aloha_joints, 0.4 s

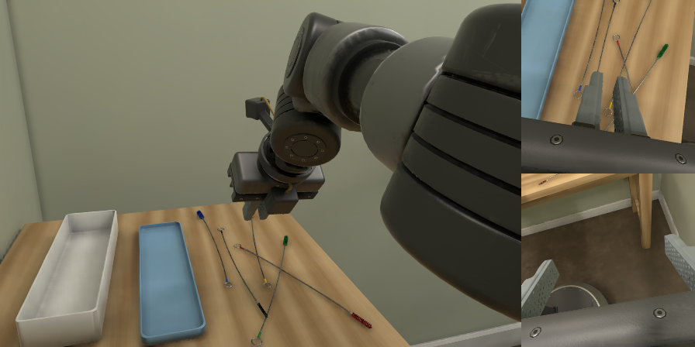R joints 92 34 -56 116 -63 20 -80, 453 -24 232, -2 82 -57, 100 0 -5, 110. L joints 71 122 -59 132 -55 0 -71, 328 594 119, 67 8 -74, 4 -100 -8, 13. Torso joints 547. Camera -212 743 349, 92 -26 -30, -28 -96 0
[1.235, 2.132, -1.029, 2.309, -0.953, 0.005, -1.238, 0.12, 1.609, 0.596, -0.974, 2.028, -1.103, 0.357, -1.402, 1.00, 0.547]

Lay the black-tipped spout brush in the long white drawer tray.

[1.187, 2.086, -1.118, 2.287, -0.953, -0.082, -1.243, 0.12, 1.610, 0.597, -0.973, 2.030, -1.103, 0.357, -1.400, 1.00, 0.547]
